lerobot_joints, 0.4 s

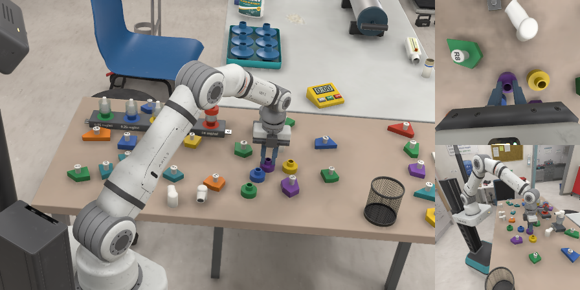R joints 9 44 79 0 57 -38, 688 -103 33, 0 0 -100, 48 -88 0, 21. Torso joints 555. Base. Camera -646 -695 1109, 70 41 -58, 54 -84 5
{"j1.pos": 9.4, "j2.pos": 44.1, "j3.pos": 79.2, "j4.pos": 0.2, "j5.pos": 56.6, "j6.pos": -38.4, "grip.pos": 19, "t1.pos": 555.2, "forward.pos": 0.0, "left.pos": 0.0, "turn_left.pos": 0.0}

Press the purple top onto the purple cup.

{"j1.pos": 9.3, "j2.pos": 41.3, "j3.pos": 77.3, "j4.pos": 0.2, "j5.pos": 61.4, "j6.pos": -38.3, "grip.pos": 8, "t1.pos": 555.2, "forward.pos": -0.2, "left.pos": 0.0, "turn_left.pos": 0.0}
